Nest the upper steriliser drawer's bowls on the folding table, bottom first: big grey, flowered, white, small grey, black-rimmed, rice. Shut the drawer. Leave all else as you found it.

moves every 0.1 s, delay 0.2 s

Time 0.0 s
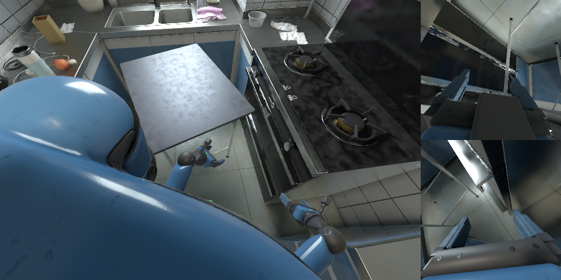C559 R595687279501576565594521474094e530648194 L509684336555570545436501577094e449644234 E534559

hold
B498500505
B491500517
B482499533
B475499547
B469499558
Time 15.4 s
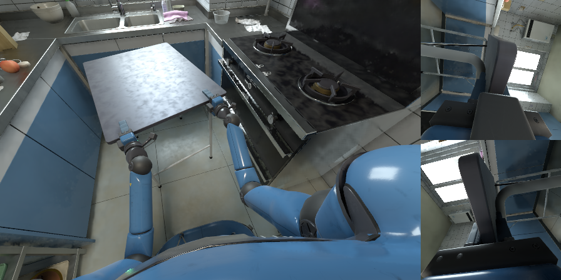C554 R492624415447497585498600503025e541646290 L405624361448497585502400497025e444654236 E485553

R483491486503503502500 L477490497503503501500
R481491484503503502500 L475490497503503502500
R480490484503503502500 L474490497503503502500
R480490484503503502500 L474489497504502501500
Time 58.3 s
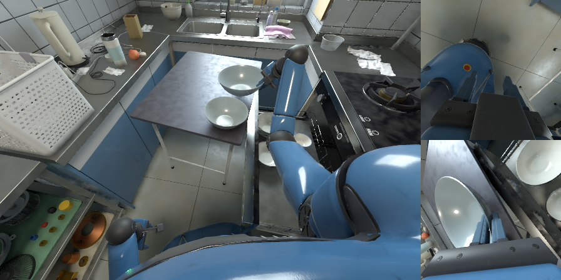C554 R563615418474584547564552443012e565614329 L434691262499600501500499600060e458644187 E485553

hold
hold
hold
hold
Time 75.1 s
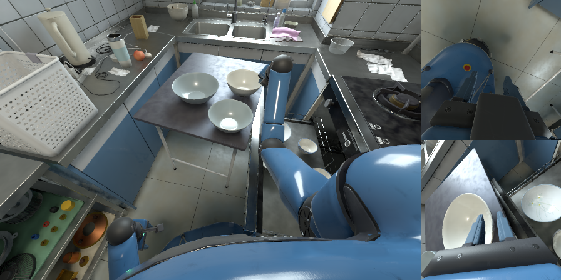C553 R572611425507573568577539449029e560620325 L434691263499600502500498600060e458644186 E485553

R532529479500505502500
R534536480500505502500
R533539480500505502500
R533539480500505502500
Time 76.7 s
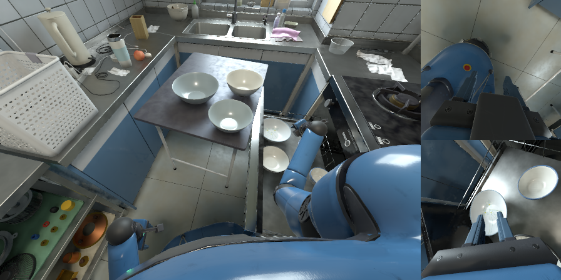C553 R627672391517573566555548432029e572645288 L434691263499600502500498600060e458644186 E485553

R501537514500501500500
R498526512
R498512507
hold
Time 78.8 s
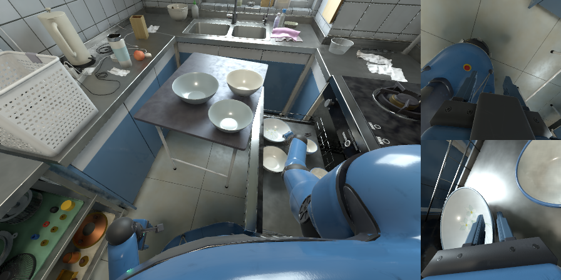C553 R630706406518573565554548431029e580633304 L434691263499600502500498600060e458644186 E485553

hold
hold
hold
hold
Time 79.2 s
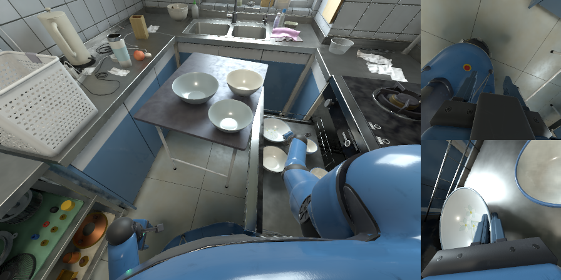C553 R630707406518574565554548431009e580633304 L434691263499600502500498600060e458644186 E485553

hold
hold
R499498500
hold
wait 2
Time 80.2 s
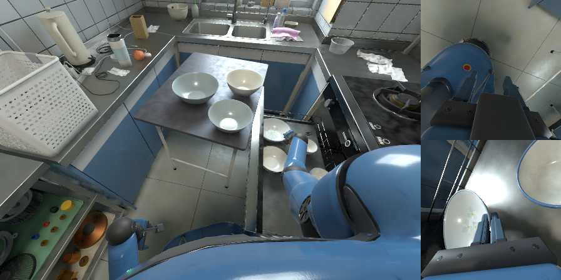C553 R630701405519574564554547430010e579635301 L434691263499600502500498600060e458644186 E485553

R505452501
R504451500
R505450500503500501500
R505448501503499501500
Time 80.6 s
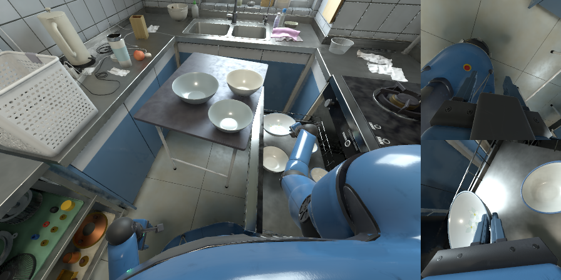C553 R632681404519575564554546430010e578637299 L434691263499600502500498600060e458644186 E485553

R503446502503498502500
R502443502502497501500
R501442501502496501500
R498442499503496501500
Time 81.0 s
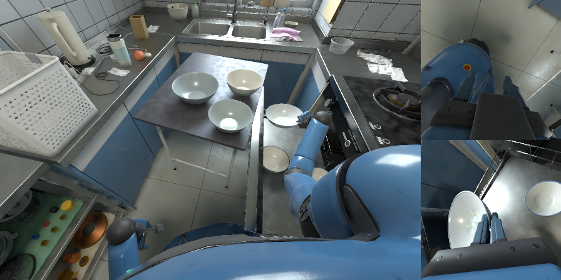C553 R634660404516574565557547432010e581634302 L434691263499600502500498600060e458644186 E485553

R494441498503496501500
R490442499502496501500
R486443501502497501500
R482444503502496501500
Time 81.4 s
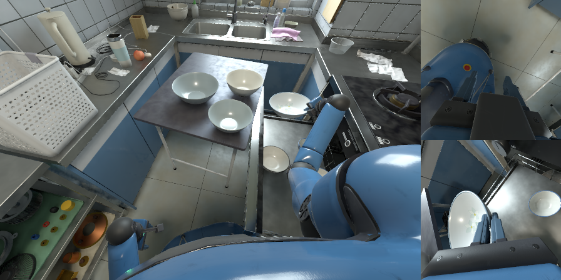C553 R632636403512574566561547436010e585629306 L434691263499600502500498600060e458644186 E485553

R479445504502496501500
R478446504502496502500
R475447504502496502500
R470450505502495501500
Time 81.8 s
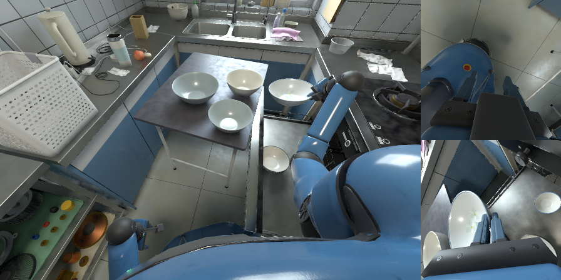C553 R623614405508574566565547440010e586621314 L434691263499600502500498600060e458644186 E485553

R462459506502495501500
R454469507502495502500
R449481507502496502500
R447490507502496501500
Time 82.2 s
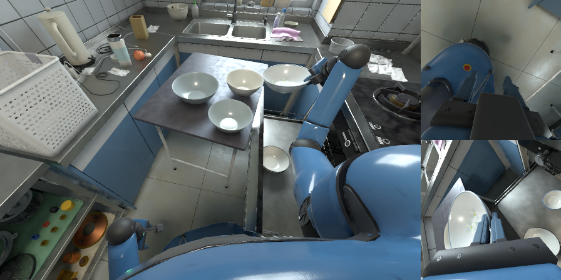C553 R607597407503574567569547445010e583614322 L434691263499600502500498600060e458644186 E485553

R445496507501495501500
R445496507501495502500
R445496507501495502500
R445496506501495502500
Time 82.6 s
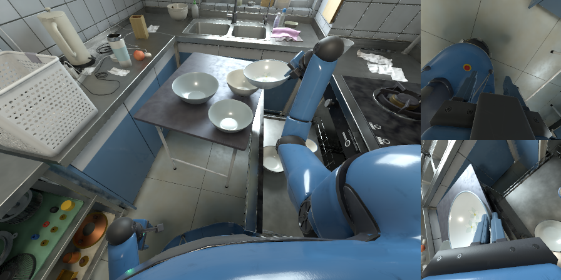C553 R584595411499574567572547449010e571616326 L434691263499600502500498600060e458644186 E485553

R445496506502495503500
R445496506502495503500
R446497506501496502500
R446497506501496502500
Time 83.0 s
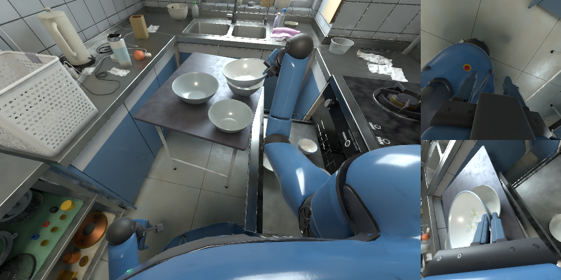C553 R560594414494574567575548455010e558616328 L434691263499600502500498600060e458644186 E485553

R445497506501495502500
R445497506501495502500
R445498506501495503500
R446500506502495502500
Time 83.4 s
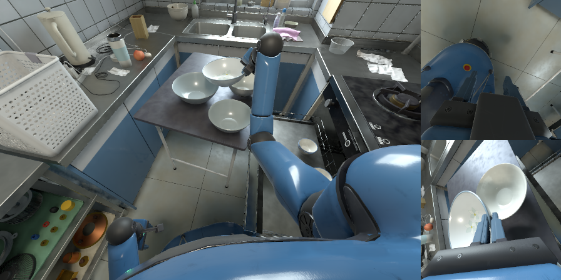C553 R535594417490574567578547460010e545614329 L434691263499600502500498600060e458644186 E485553

R448501506502496502500
R450501505501496502500
R460500504501496502500
R471499503501497502500
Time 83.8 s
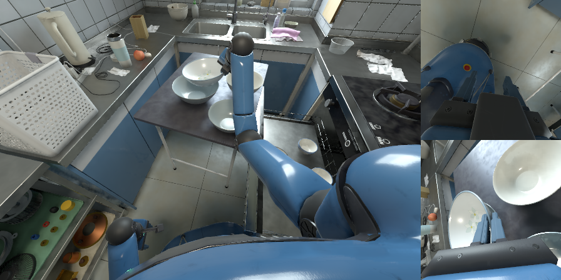C553 R512596420486573566580548465010e533612329 L434691263499600502500498600060e458644186 E485553

R486498501
hold
R501497499
R501497499501500503500
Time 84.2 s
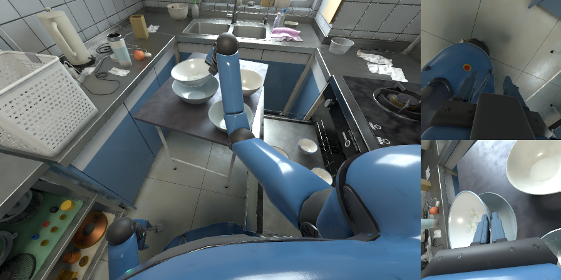C553 R504596421484573566581548467010e529611329 L434691263499600502500498600060e458644186 E485553

hold
hold
R499510501
R497523504500500503500
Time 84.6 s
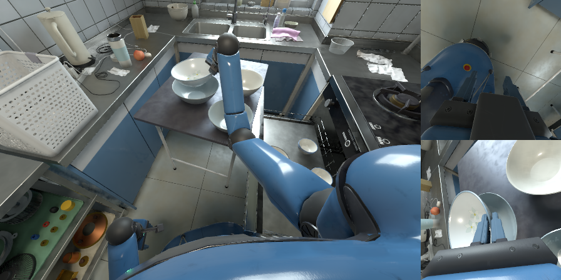C553 R505596421483573566581549467010e529611329 L434691263499600502500498600060e458644186 E485553

R497532505
R497531505500500503500
R498526503500500503500
R499518501
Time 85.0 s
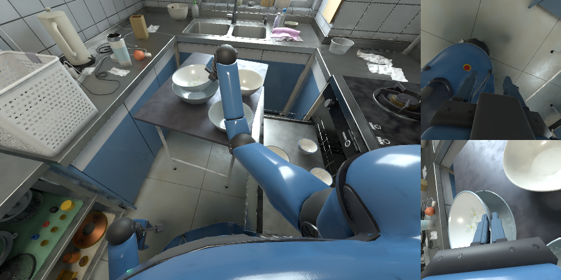C553 R504610424482574565580549466010e530617325 L434691263499600502500498600060e458644186 E485553

R499515499
R499513499
R500507499
hold
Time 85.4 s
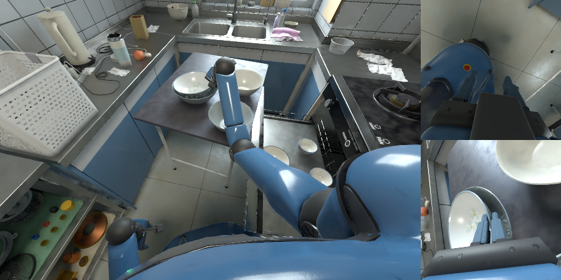C553 R503618425481573566579551466010e531621323 L434691263499600502500498600060e458644186 E485553

hold
hold
R499501501499500499512
hold
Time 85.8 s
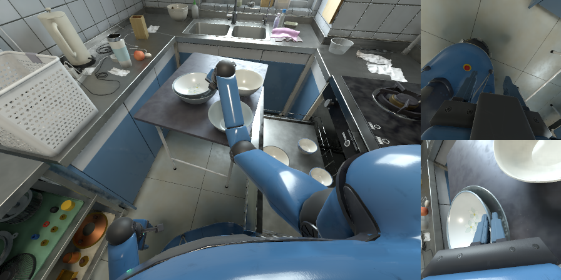C553 R503618425481573566579551466010e531621323 L434691263499600502500498600060e458644186 E485553

hold
hold
hold
hold
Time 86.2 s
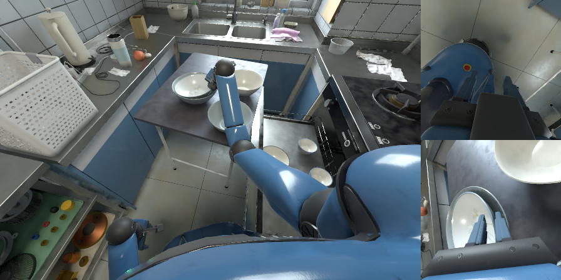C553 R503618425482574565580550466022e531620323 L434691263499600502500498600060e458644187 E485553

R504489494
R510475488
R519464485500501500500
R528460484501502499500
R541468494501504497500
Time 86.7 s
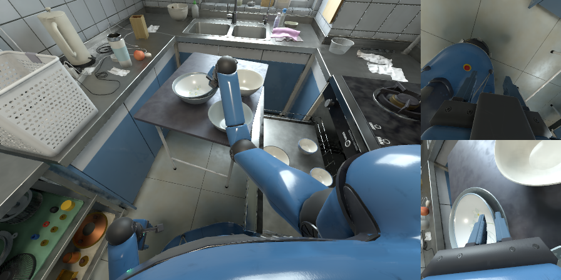C553 R508609420482573565580550466022e532619324 L434691263500600502500498600060e458644186 E485553

R551479506500505495503
R556485511500506495500
R557486510501507495504
R557485508501507494500
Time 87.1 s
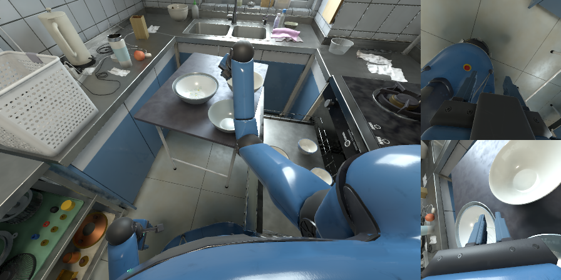C553 R525598421489573567580547462022e540615329 L434691263499600502500498600060e458644186 E485553

R556486506501507494505
R557491503501507495500
R555500501501506496500
R545517499500504497500
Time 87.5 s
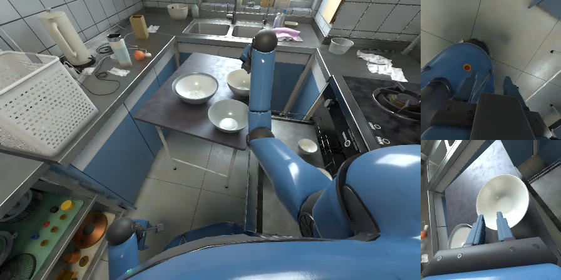C553 R550592424502572569579541454027e551611332 L434691263499600502500498600060e458644186 E485553

R533533496
R522534495
R514525495
R507513497
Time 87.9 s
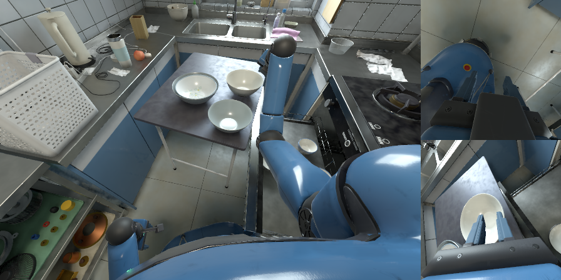C553 R568602423508572568578538450027e558618327 L434691263499600502500498600060e458644186 E485553

R502504499
hold
hold
R499509505
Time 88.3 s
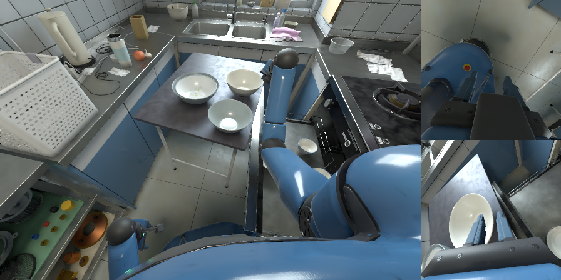C553 R571607422508572569578538451027e559620325 L434691263499600502500498600060e458644186 E485553

R498520510
R497525513
R497524513
R497521511
